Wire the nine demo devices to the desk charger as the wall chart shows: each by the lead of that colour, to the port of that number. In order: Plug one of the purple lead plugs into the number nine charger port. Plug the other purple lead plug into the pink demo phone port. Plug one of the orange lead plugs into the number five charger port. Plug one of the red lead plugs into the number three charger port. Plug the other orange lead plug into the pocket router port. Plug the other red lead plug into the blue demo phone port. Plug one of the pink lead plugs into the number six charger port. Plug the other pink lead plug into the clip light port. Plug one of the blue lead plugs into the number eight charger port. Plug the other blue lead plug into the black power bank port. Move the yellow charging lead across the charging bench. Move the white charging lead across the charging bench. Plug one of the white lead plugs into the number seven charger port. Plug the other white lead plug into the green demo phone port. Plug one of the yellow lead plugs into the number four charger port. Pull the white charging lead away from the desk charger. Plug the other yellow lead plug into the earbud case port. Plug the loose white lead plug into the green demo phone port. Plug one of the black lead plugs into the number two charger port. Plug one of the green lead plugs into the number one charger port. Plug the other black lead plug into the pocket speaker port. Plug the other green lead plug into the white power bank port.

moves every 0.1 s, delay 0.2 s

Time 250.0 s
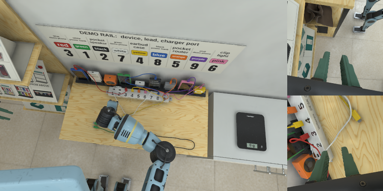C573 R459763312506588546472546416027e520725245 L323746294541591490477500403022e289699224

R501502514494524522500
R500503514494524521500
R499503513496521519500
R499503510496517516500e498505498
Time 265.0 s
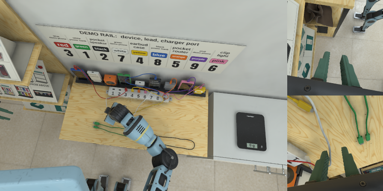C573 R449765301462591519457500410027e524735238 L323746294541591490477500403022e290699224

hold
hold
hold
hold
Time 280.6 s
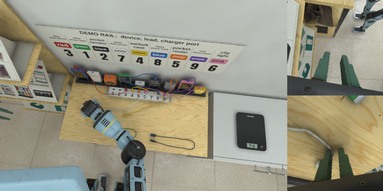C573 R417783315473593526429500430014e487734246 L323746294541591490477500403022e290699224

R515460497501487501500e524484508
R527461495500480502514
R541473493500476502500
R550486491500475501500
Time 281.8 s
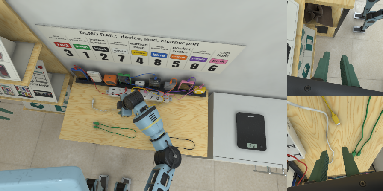C573 R467763305458591496508500400028e526728241 L323746294541591490477500403022e290698224

R506527498500494500500
R500518499
hold
R500502500
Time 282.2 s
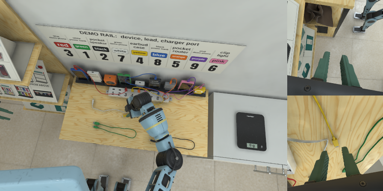C573 R474775303458590489524500403028e528731238 L323746294541591490477500403022e290698224

hold
hold
R497505499500499499490
R494510498500498499500
R494513498500497499500
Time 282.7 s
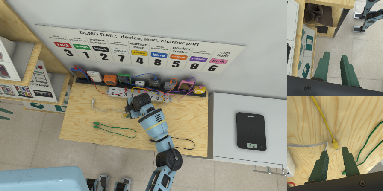C573 R474776303458590490524500403028e528731238 L323746294541591490477500403022e290698224

R495514498500497499500
R496513498e498502501
R498510499
R500507500
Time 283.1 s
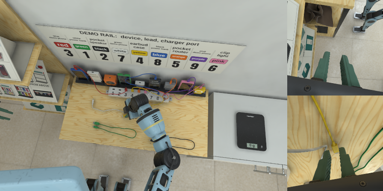C573 R471782302460591488528500404018e525733238 L323746294541591490477500403022e290699224

R499505500
hold
hold
hold
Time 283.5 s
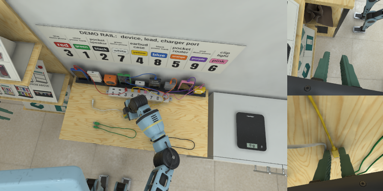C573 R471784302460591488528500404018e525733238 L323746294541591490477500403022e290699224

R500503500500500500482
hold
R500503499499500500500
hold
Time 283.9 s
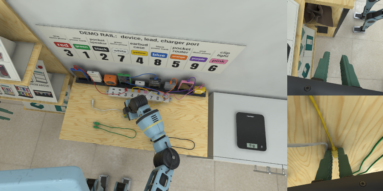C573 R471784302460591489528501404012e525733238 L323746294541591490477500403022e289699224

R500496499
R500484499500499499500
R501475501506495495500
R503474502514490488500
R504477503519486484500
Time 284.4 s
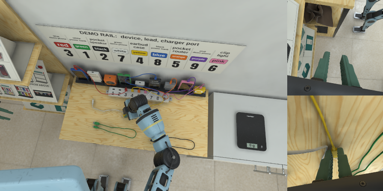C573 R471781302460591488529500404011e526733238 L323746294541591490477500403022e290699224

R505478505520485483500
R505478508520485483500
R506477511521485482500
R506479514521485482500
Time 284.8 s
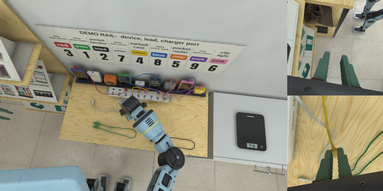C573 R472770304482598508548515414011e530726239 L323746294541591490477500403022e289699224

R508482518521485483500
R509485523521485483500
R509489525521485483500
R510492526521485482500
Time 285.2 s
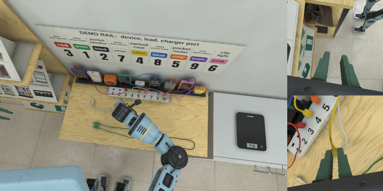C573 R476761310504593537571524434011e533720240 L323746294541591490477500403022e289699224

R510494526521484482500
R510495526521485483500
R511496525521485483500e510499494
R511497522520486484500e510500493
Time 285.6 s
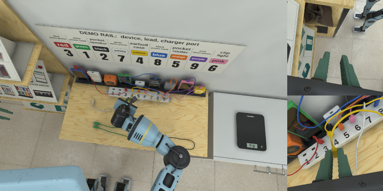C573 R481756323515570569592516463011e536718239 L323746294541591490477500403022e290699224

R511498518517488487500
R511500515512491491500
R513504514
R511504511
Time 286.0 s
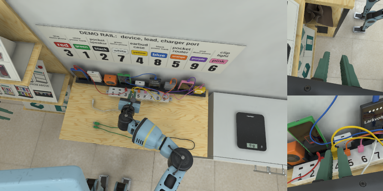C573 R485755331514547587598503483011e539718237 L323746294541591490477500403022e289699224

R505502505500500500500
hold
hold
R503493506
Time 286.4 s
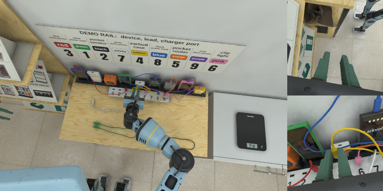C573 R489756336512543590599500487011e540719236 L323746294541591490477500403022e289699224

R506487514501500500500
R508489522
R508497526501500500500
R506508525
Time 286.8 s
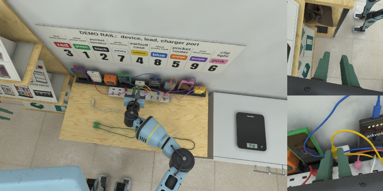C573 R490753338512542590599500487011e539717237 L323746294541591490477500403022e289699224

R504517519501500500500
R503520510
R501517503501500500500
R500512500
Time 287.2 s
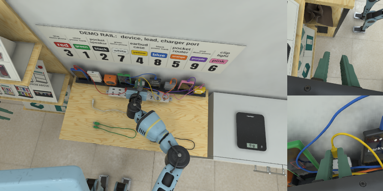C573 R493757349512541590599500487011e533720240 L323746294541591490477500403022e290699224

R500508500
R500504500
hold
hold
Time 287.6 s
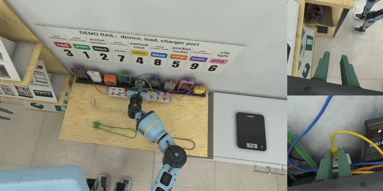C573 R494761350512540591599500487011e533722240 L323746294541591490477500403022e290699224

hold
R500501500
R499504500
R499506500
R500505500
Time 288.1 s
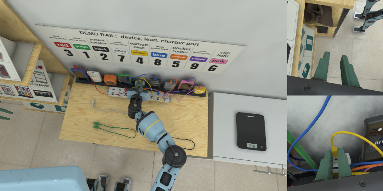C573 R494762350512540591599500487011e532722240 L323746294541591490477500403022e289699224

R500505500
R500506500
R500507500
R500508500
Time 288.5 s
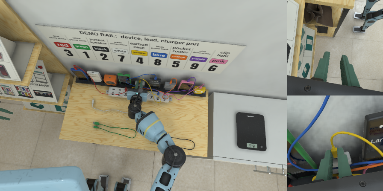C573 R493763350512539591599500487011e532723240 L323746294541591490477500403022e289699224

R500509500
hold
hold
R500508500
